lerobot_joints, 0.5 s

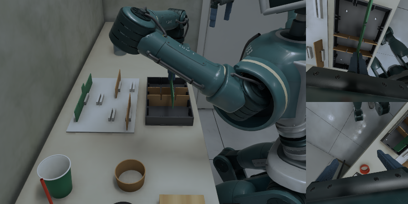R joints 146 48 -114 109 -51 97 -124, 360 -210 251, 0 0 -100, 0 100 0, 110. L joints 123 31 -109 115 -63 80 27, 365 97 114, -3 4 -100, -76 -65 -1, 2. Torso joints 262. Base. Camera -107 754 573, 53 -62 -58, -76 -66 1
{"right_j1.pos": 145.6, "right_j2.pos": 48.0, "right_j3.pos": -114.2, "right_j4.pos": 109.4, "right_j5.pos": -50.5, "right_j6.pos": 97.3, "right_j7.pos": -123.9, "right_grip.pos": 100, "left_j1.pos": 123.3, "left_j2.pos": 30.6, "left_j3.pos": -109.5, "left_j4.pos": 114.9, "left_j5.pos": -63.4, "left_j6.pos": 80.5, "left_j7.pos": 26.7, "left_grip.pos": 2, "t1.pos": 261.8, "forward.pos": 0.0, "left.pos": 0.0, "turn_left.pos": 0.0}

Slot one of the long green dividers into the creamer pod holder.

{"right_j1.pos": 145.6, "right_j2.pos": 47.9, "right_j3.pos": -114.1, "right_j4.pos": 109.3, "right_j5.pos": -50.5, "right_j6.pos": 97.3, "right_j7.pos": -123.9, "right_grip.pos": 100, "left_j1.pos": 123.2, "left_j2.pos": 29.0, "left_j3.pos": -108.8, "left_j4.pos": 116.3, "left_j5.pos": -62.8, "left_j6.pos": 79.4, "left_j7.pos": 29.6, "left_grip.pos": 0, "t1.pos": 261.7, "forward.pos": -0.1, "left.pos": 0.0, "turn_left.pos": 0.0}
